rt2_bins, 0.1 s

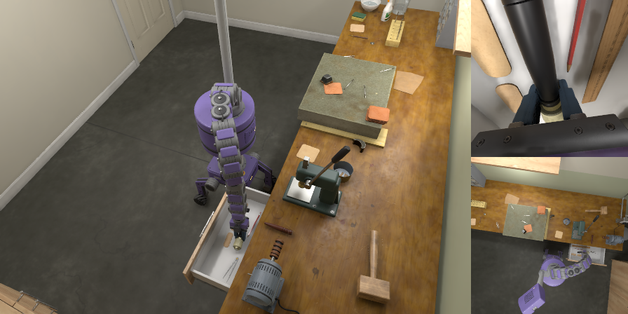R 306 -510 507, 16 -35 -92, 98 15 11, 32. Base. Camera 711 -1135 2198, -31 52 -79, 90 43 -7

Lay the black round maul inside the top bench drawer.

0 129 128 126 128 128 128 253 128 128 128
